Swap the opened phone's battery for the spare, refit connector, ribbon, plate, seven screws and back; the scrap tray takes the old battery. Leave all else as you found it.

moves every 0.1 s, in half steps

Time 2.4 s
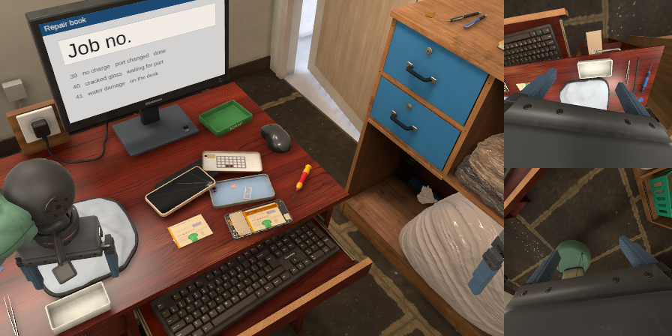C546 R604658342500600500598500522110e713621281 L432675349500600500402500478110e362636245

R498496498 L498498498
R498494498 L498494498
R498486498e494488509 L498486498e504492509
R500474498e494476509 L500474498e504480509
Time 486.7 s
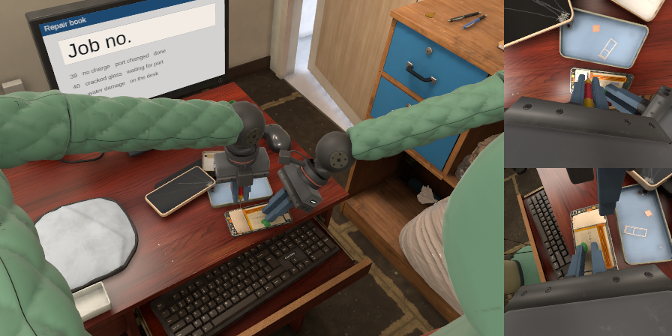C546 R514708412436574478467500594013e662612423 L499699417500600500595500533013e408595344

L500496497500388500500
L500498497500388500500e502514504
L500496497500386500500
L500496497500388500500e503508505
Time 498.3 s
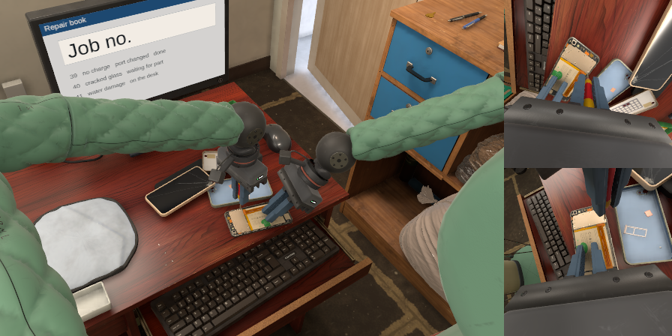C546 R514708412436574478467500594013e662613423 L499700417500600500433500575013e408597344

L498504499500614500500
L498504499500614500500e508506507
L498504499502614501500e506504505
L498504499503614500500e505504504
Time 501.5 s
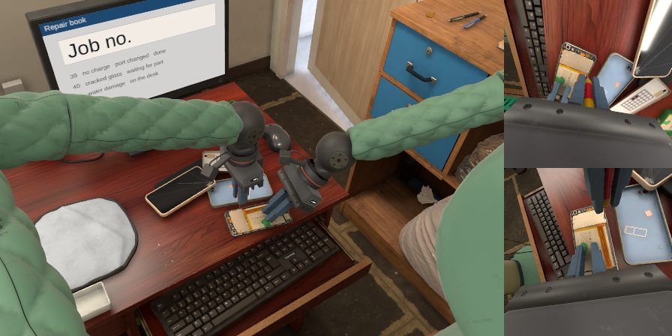C546 R514708412436574478467500594013e662612424 L498699417500600500442500582013e408595344

L500498497500388500500e506512505
L500498497500388500500
L500496497500388500500e503512503
L500498497498388499500
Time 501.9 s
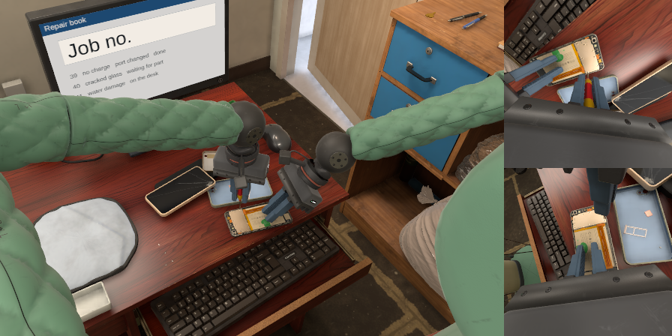C546 R514708412436574478467500594013e662612424 L498699417500600499401500513013e407596344

L501498498501388498500e503512503
L500498497501388498500
L500496497500388500500e505512504
L500498497498388499500
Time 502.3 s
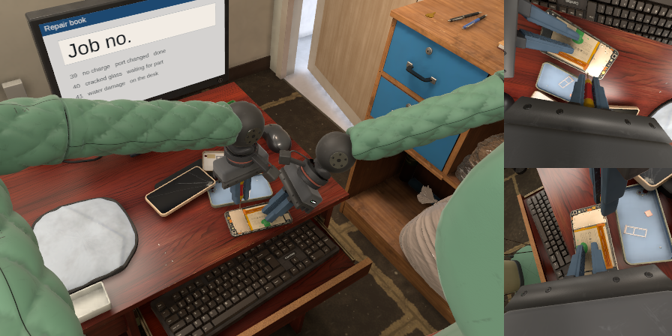C546 R514708412436574478467500594013e662612424 L499699417501600499423500437013e407597343

L500496500500388500500e505510504
Re492512503 L498498499500392500500
L501498498500430500500
L500500497500472500500
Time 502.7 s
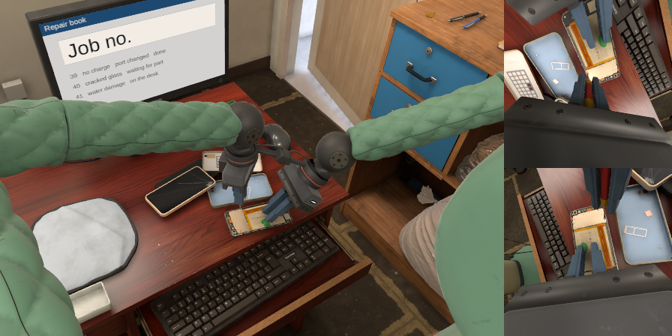C546 R514708412436574478467500594013e662612423 L499700417501600500474500403013e406598343

L498500499
hold
L500500497500500503500
hold
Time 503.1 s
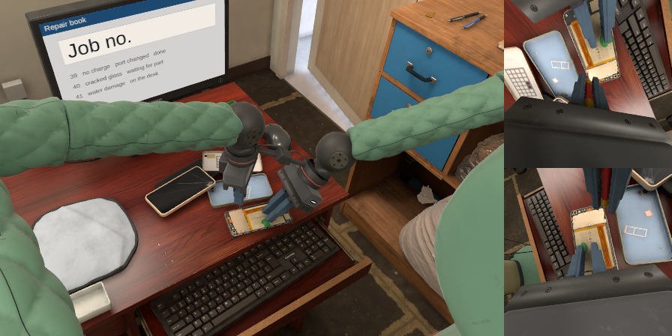C546 R514708412436574478467500594013e662612423 L499700417500600500475500403013e407598343

L501500498
hold
hold
hold
L500498497500500497500
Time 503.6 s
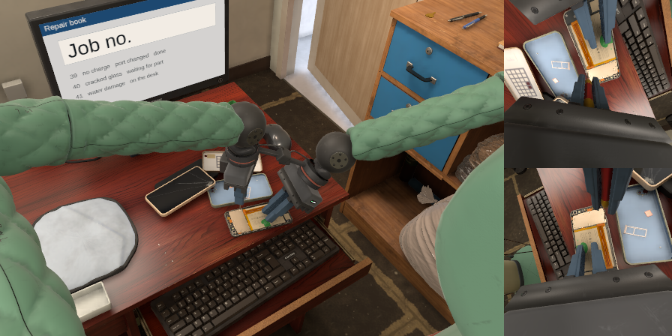C546 R514708412436574478467500594013e662612423 L499700417500600500475500403013e407598344

L498496496
hold
hold
L501498498
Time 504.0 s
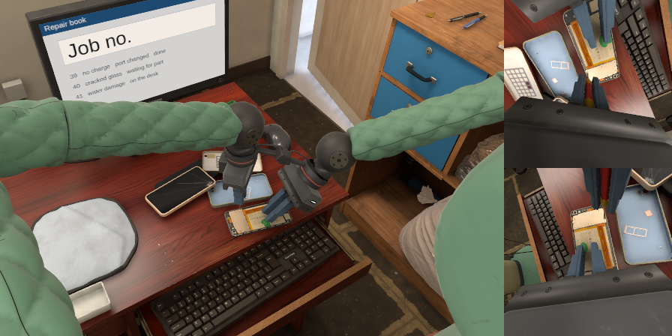C546 R514708412436574478467500594013e662612423 L499700417501600500475500403013e406599343

L501500498
L501500498502500501500
hold
hold
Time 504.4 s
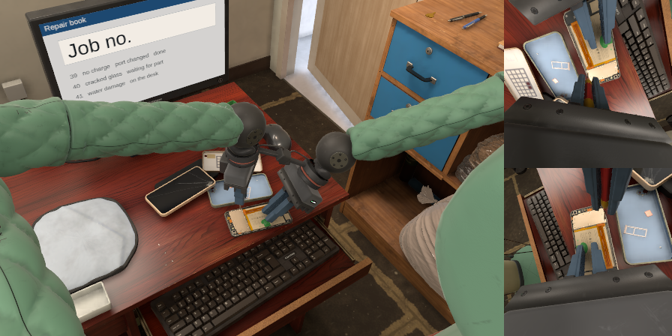C546 R514708412436574478467500594013e662612423 L499700417500600500475500403013e407598343

L498500499
hold
L498500499500500500500
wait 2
L500502497500546500500e508506507
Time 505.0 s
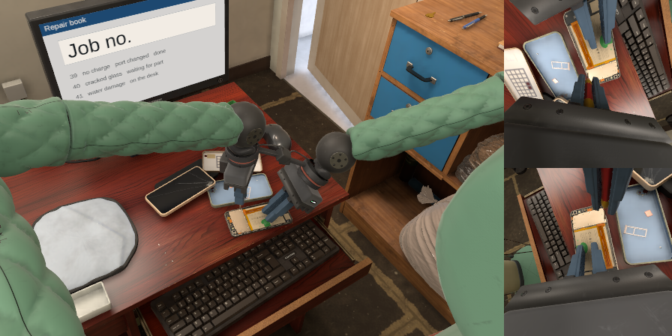C546 R514708412436574478467500594013e662612423 L499700417500600500475500403013e407599343

L498504496500592500500
L498504496500614500500e508504507
L498504496500616500500
L498504499500612500500e509504508
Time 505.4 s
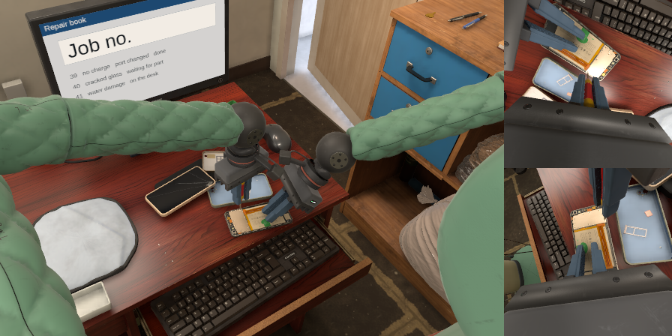C546 R514708412436574478467500594013e662612424 L499700417500600500417500444013e407597344

L498504499500616500500
L498504499500612500500e506506508
L497504497500612500500
L497504497500612500500e508506507
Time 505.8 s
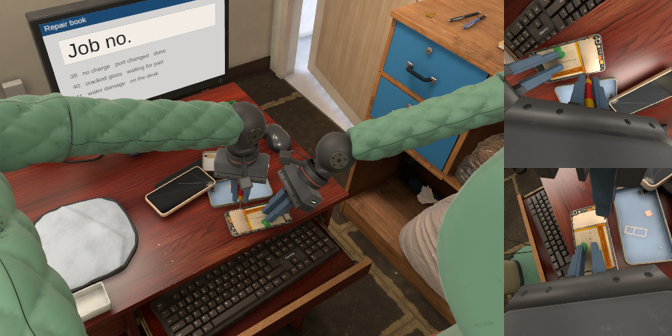C546 R514708412436574478467500594013e662612423 L499700417500600499403500523013e408597344

L498504496500614500500e508504507
L500504497502614501500e509504508
L500504497502616501500e508506507
L498504499500592500500
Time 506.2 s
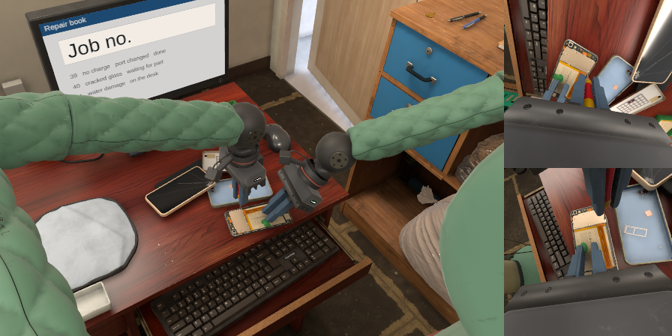C546 R514708412436574478467500594013e662612424 L499700417499600500451500587013e408595344

L498504499500552500500
hold
hold
L500500497
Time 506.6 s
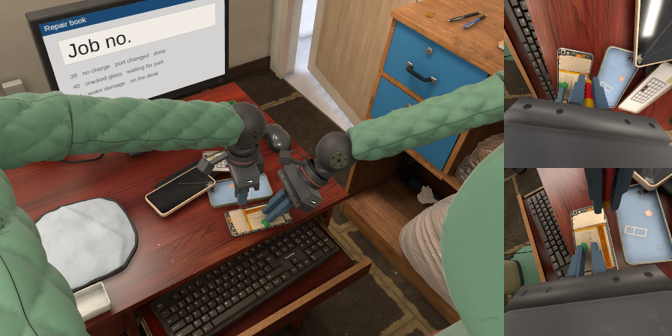C546 R514708412436574478467500594013e662612424 L499700417500600500472500596013e408595344

L500494497500492500500
Re490506505 L500494497500454500500e506502505
L500494497500414500500
Re489506506 L500496497500392500500e505508504
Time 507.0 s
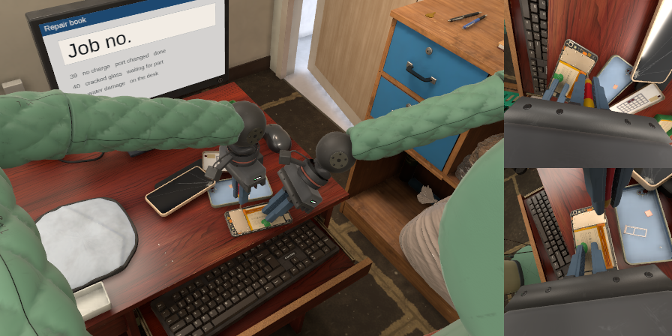C546 R514708412436574478467500594013e662612424 L499699417500600500434500575013e408595344

Re492514503 L500498497500388500500
L500496497500390500500
L500496497500390500500e503512503
L500498497500388500500
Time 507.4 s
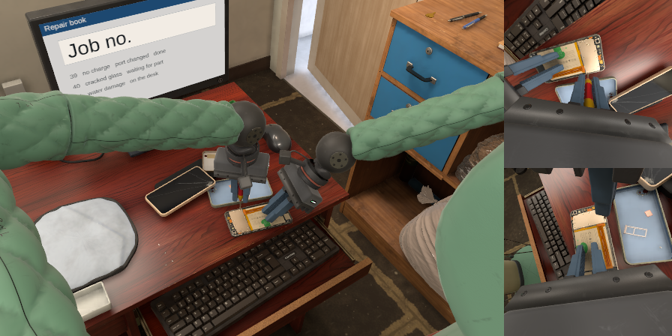C546 R514708412436574478467500594013e663613423 L499699417500600499401500514013e408595344

L500498497501386498500e503512503
L500498497501386498500
L498496499500388500500e502514504
L500498497498388499500e505514504
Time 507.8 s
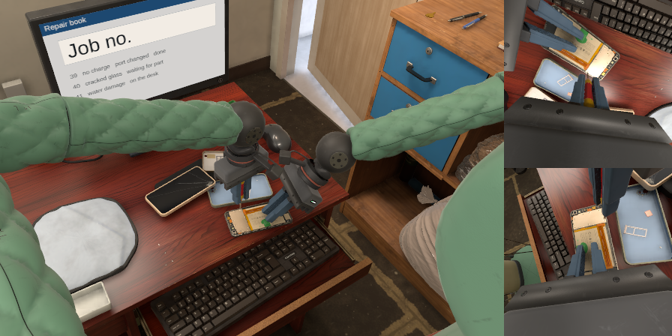C546 R514708412436574478467500594013e662612423 L499699417501600499429500430013e407597344

L500498500500386500500
L498498499500406500500e502510504
L500500497500450500500
hold
